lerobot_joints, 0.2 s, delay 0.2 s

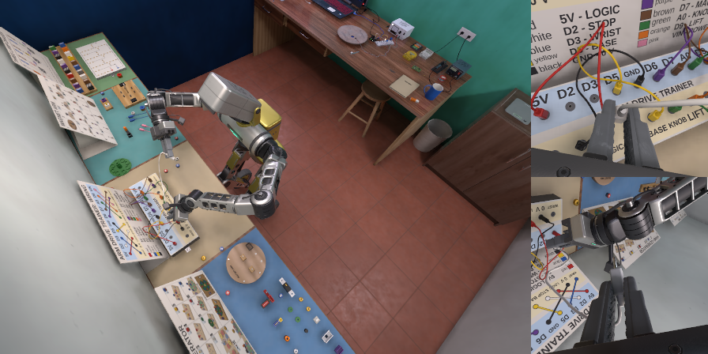R joints 89 38 -48 112 95 -67 62, 427 -11 396, 35 82 -46, -42 57 70, 11. L joints 119 37 -125 103 -98 33 40, 560 102 158, 56 -36 -75, -54 -84 -1, 11. Torso joints 307. Base. Camera 529 603 1245, -35 -31 -88, -76 65 8
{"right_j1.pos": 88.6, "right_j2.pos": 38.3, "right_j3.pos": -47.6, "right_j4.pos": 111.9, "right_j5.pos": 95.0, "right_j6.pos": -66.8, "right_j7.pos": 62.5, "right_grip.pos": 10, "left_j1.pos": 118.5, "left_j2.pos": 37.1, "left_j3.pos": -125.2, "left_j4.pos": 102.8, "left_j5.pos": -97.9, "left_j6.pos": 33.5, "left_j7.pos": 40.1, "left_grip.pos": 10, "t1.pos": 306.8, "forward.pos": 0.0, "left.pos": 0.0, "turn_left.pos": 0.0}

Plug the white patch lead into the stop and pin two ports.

{"right_j1.pos": 83.5, "right_j2.pos": 42.1, "right_j3.pos": -57.0, "right_j4.pos": 115.1, "right_j5.pos": 78.4, "right_j6.pos": -67.5, "right_j7.pos": 59.2, "right_grip.pos": 0, "left_j1.pos": 107.7, "left_j2.pos": 38.3, "left_j3.pos": -124.5, "left_j4.pos": 89.4, "left_j5.pos": -93.4, "left_j6.pos": 26.7, "left_j7.pos": 25.4, "left_grip.pos": 0, "t1.pos": 306.7, "forward.pos": -0.1, "left.pos": 0.0, "turn_left.pos": 0.0}
